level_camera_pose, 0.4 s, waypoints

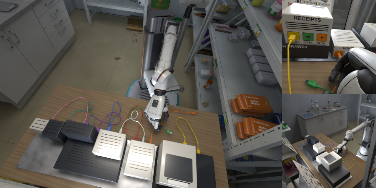R 174 778 319, 36 90 -24, -57 0 -82, 14, tips 24 42 155, 25 92 156, 9 62 106, -14 57 94, -31 55 85. Base. Camera 810, 5 82 57, 100 -5 0
R544694330536590476443500418014t500500500i500500500m500500500r500500500l500500500 B500500500

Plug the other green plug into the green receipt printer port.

R549696319535590475441500419013t500501499l501500500
